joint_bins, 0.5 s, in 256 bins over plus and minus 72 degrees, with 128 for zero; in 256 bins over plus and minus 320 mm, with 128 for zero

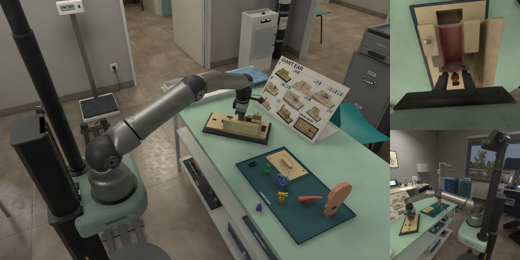R joints -14 70 12 46 -13 65 67, 714 222 56, 0 -1 -100, -69 -72 1, 33. Torso joints 571. Base. Camera 48 -720 920, 31 71 -63, 91 -42 -2

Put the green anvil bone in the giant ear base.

135 109 128 143 130 132 123 99 128 128 128 128
